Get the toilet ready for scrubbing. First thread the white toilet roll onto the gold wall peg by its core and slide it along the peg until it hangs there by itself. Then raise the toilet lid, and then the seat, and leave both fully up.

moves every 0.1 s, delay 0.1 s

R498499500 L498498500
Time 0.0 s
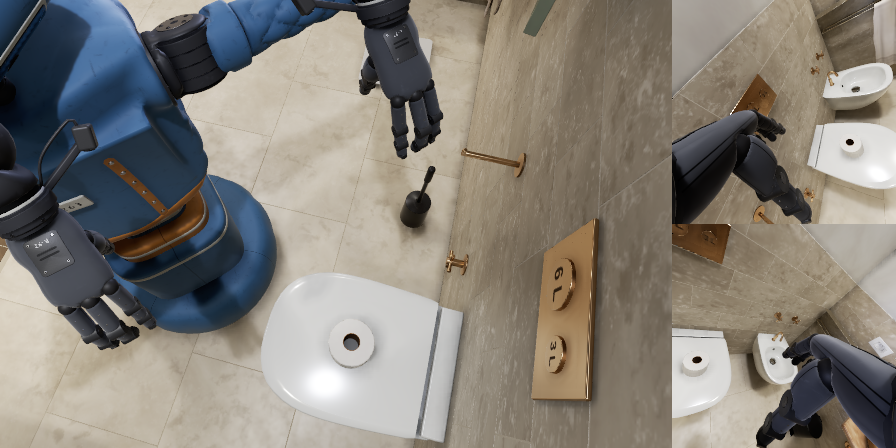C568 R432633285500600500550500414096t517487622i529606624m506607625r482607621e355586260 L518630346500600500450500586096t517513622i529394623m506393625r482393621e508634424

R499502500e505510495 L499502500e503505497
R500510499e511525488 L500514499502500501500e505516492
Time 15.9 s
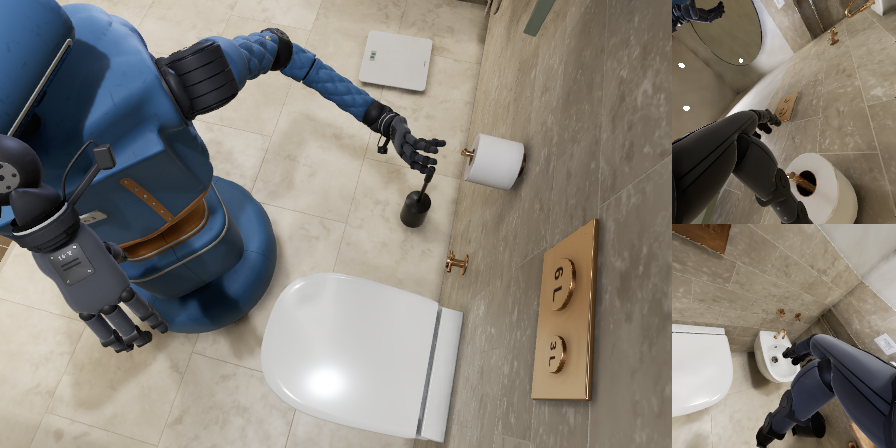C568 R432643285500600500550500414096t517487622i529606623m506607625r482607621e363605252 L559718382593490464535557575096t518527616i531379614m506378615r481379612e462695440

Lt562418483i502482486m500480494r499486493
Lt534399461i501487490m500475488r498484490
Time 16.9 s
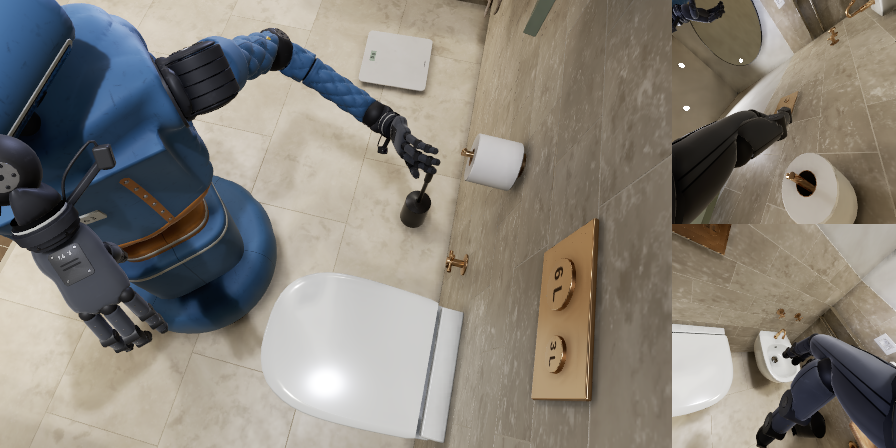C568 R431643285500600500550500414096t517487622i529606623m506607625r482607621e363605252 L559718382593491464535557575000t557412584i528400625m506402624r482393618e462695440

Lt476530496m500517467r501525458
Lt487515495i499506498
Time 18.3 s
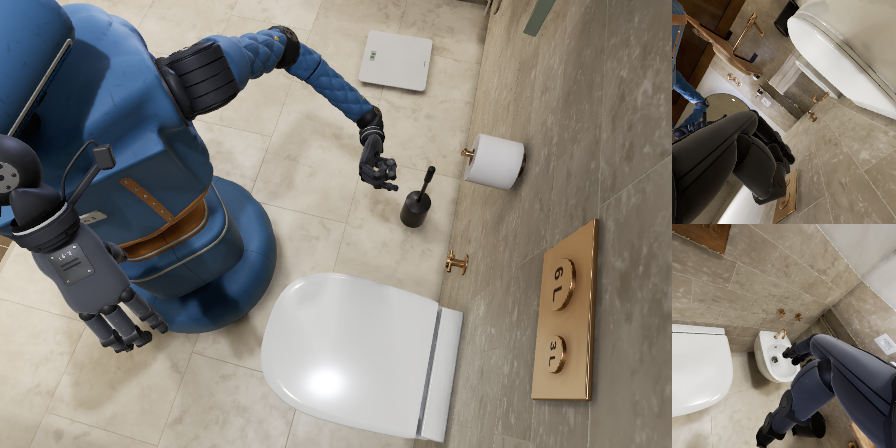C568 R432643285500600500550500414096t517487622i529606623m506607625r482607621e363605252 L532738371563480425576497565000t523456581i524453624m506456575r487460567e466693440

L468522487517515484500
L467522486517514483500
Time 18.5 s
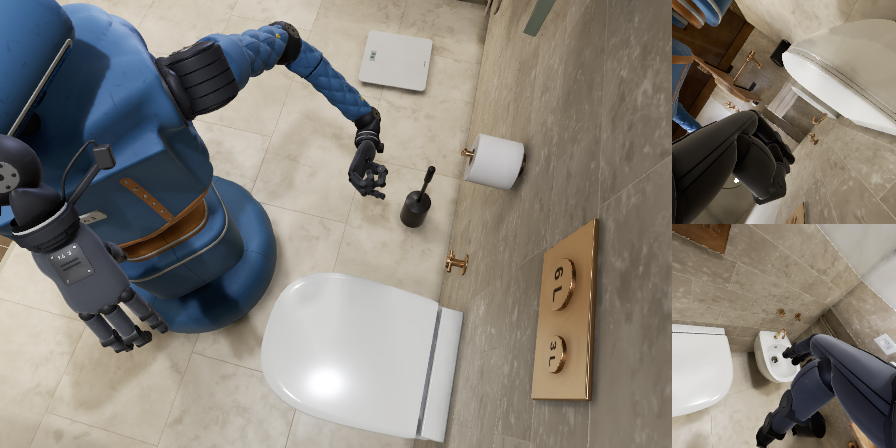C568 R431643285500600500550500414096t517487622i529606623m506607625r482607621e363605252 L525743368552483416581479555000t523456581i524453624m506456575r487460567e468690441

L467522486517514483500
L468521487517515484500e511484505
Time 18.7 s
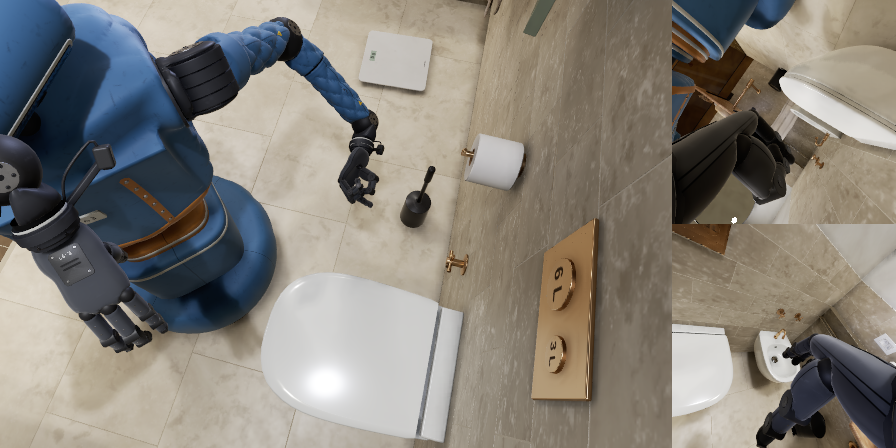C568 R432643285500600500550500414096t517487622i529606623m506607625r482607621e363605252 L517749365541488409582462542000t523456581i524453624m506456575r487460567e468688442

L468522487518515484500
L469522486517515483500
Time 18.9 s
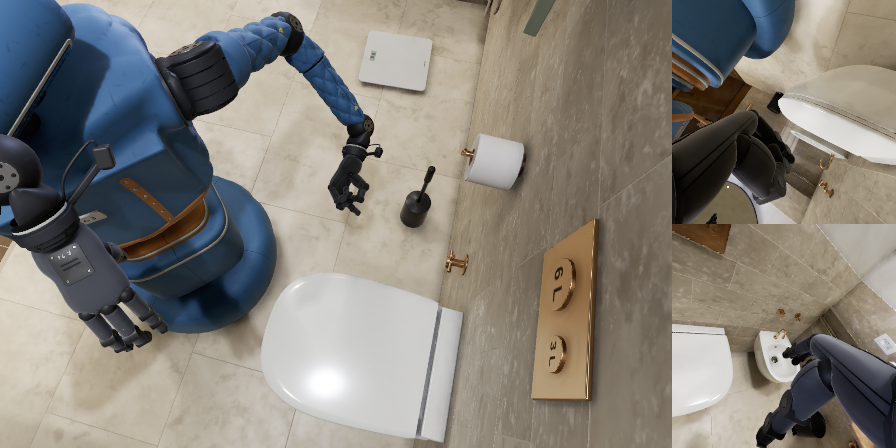C568 R431643285500600500550500414096t517487622i529606623m506607625r482607621e363605252 L510754362529496404580447527000t523456581i524453624m506456575r487460567e470685443

L472523485515515482500
L476525484513515480500
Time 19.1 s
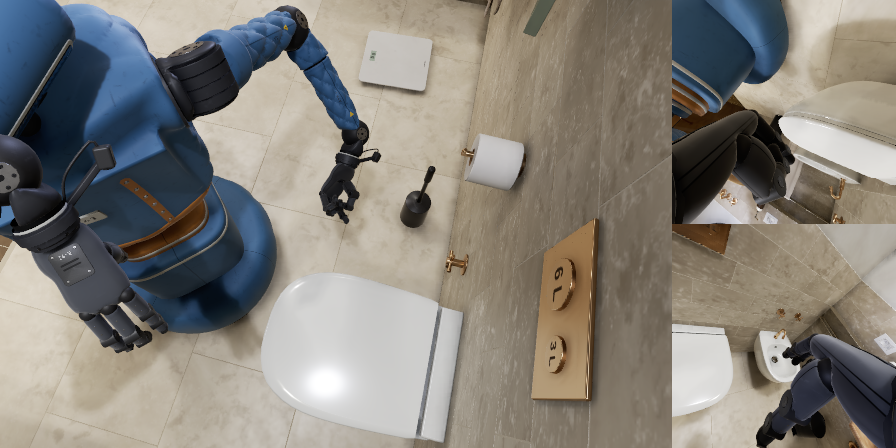C568 R431643285500600500550500414096t517487622i529606623m506607625r482607621e363605252 L503760358518505402575434511000t523456581i524453624m506456575r487460567e473683444

L480526483511515479500
L484526483510515479500
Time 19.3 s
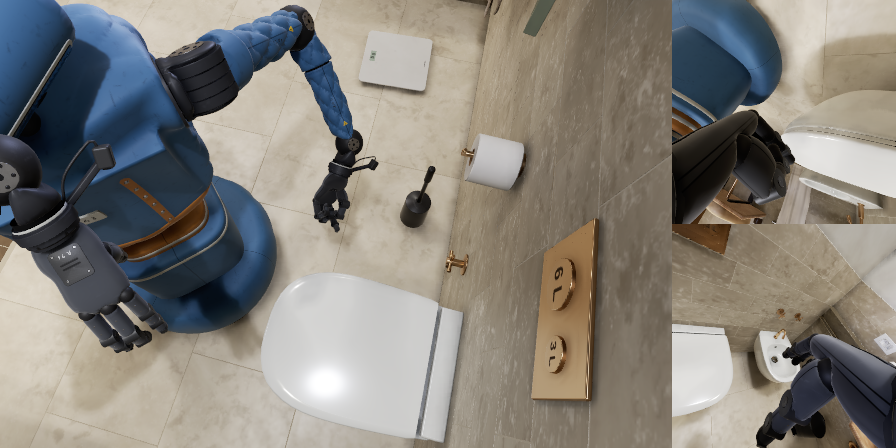C568 R431643285500600500550500414096t517487622i529606623m506607625r482607621e363605252 L497766355508512401564423496000t523456581i524453624m506456575r487460567e476682442

L489527483507516479500
L493528482505516479500
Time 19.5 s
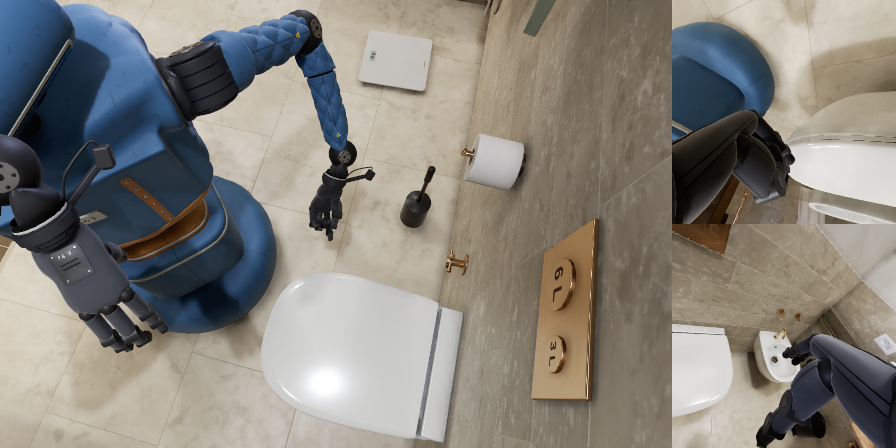C568 R431643285500600500550500414096t517487622i529606623m506607625r482607621e363605252 L492774350497520402545413481000t523456581i524453624m506456575r487460567e483684436

L497529483503516478500
L500527484502515479500
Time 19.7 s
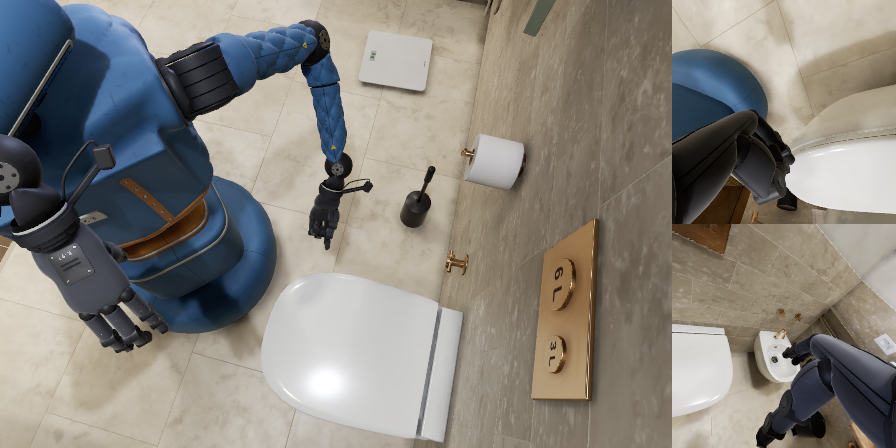C568 R432643285500600500550500414096t517487622i529606623m506607625r482607621e363605252 L491780347490523403532409475000t523456581i524453624m506456575r487460567e485686434

L500523486501514482500
L501518488501511485500
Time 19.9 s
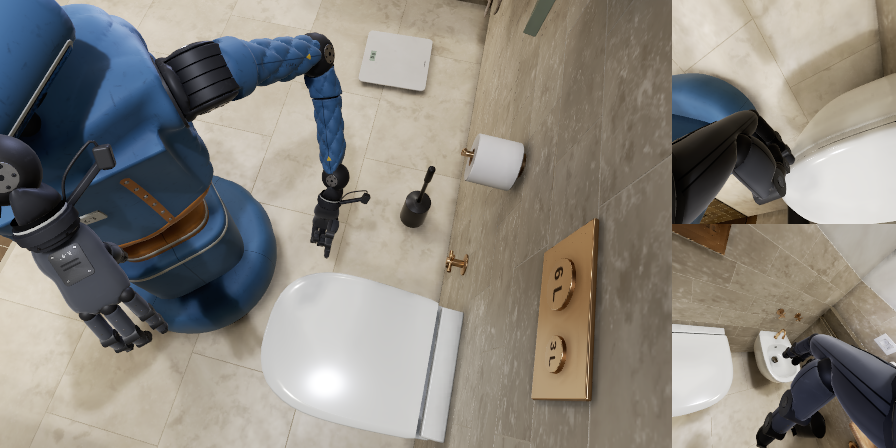C568 R432643285500600500550500414096t517487622i529606623m506607625r482607621e363605252 L491786343483526405514405472000t523456581i524453624m506456575r487460567e487690429

L500514492501508489500
L500509495501505493500
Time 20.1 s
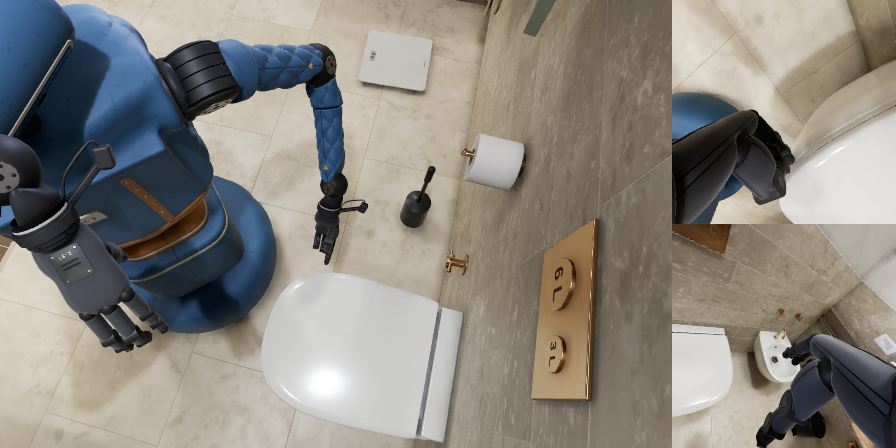C568 R431643285500600500550500414096t517487622i529606623m506607625r482607621e363605252 L491791340478528407500404471000t523456581i524453624m506456575r487460567e488693425

L500504498501503497500
L499500499500501499500
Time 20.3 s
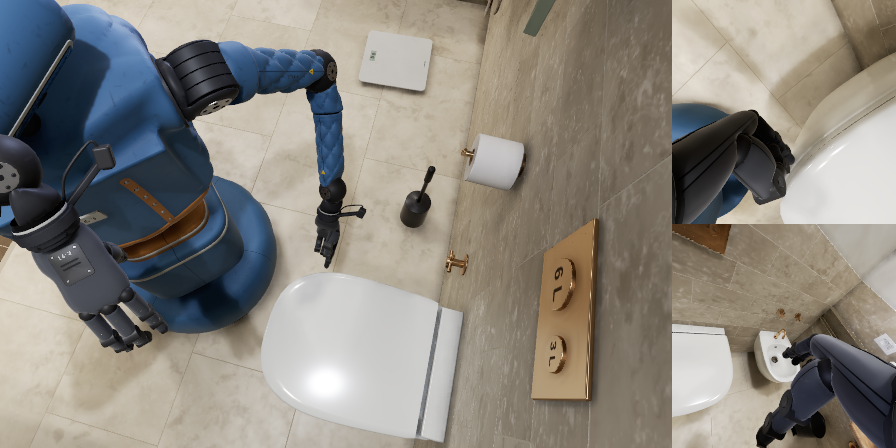C568 R431643285500600500550500414096t517487622i529606623m506607625r482607621e363605252 L491793339475530408493405471000t523456581i524453624m506456575r487460567e488695423

hold
hold
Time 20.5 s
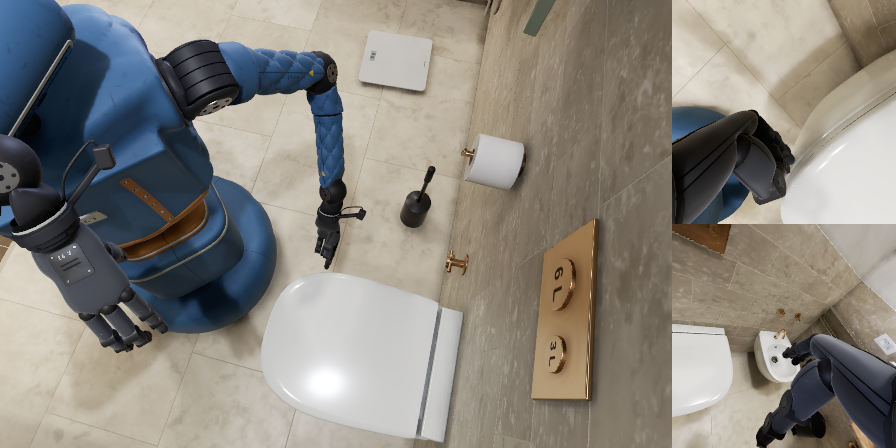C568 R431643285500600500550500414096t517487622i529606623m506607625r482607621e363605252 L491794339474530408492405471000t523456581i524453624m506456575r487460567e488695423

L500498500
L500498498
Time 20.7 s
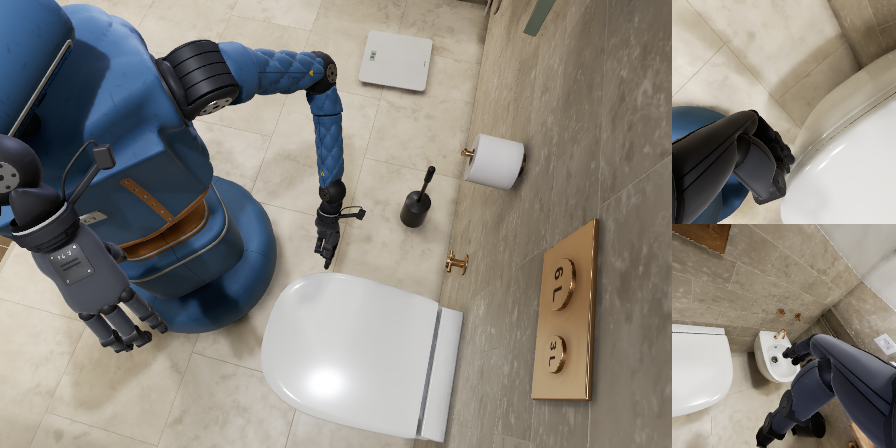C568 R431643285500600500550500414096t517487622i529606623m506607625r482607621e363605252 L491794339475530408492405471000t523456581i524453624m506456575r487460567e488695423

L500498495
L500499494
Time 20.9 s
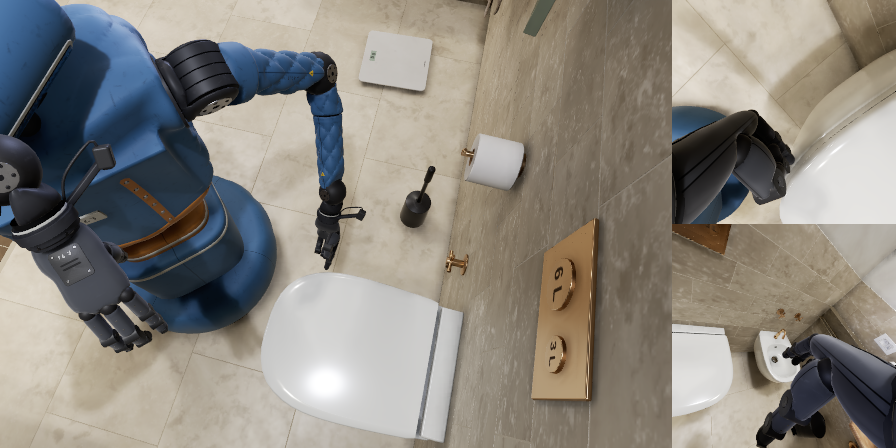C568 R431643285500600500550500414096t517487622i529606623m506607625r482607621e363605252 L491793338475530408492405471000t523456581i524453624m506456575r487460567e488695423

L501499495501500500500
L500499495
